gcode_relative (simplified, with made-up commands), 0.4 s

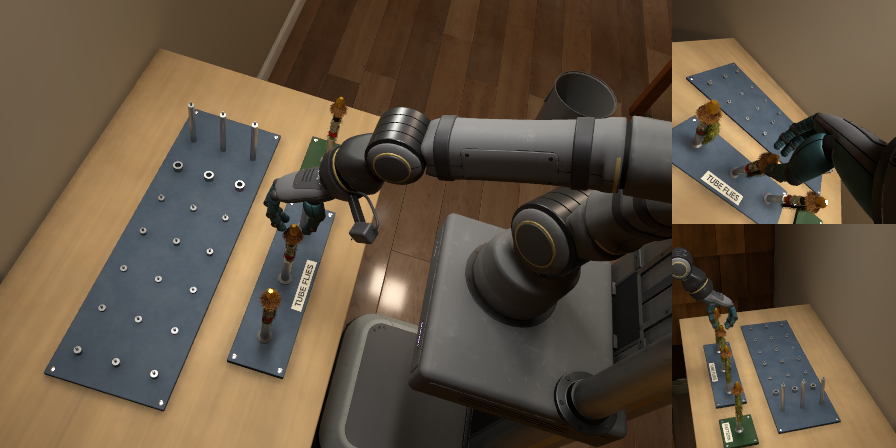R 399 82 166, -7 1 -100, 100 -5 -7, 20, tips 13 23 105, 20 56 105, 5 56 106. Base. Camera 345 479 802, 0 -55 -84, -95 -25 16

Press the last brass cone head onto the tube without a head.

G91 G1 X-0.4 Y-0.1 Z-4.5 A0.0 B0.0 C0.0 S20.7
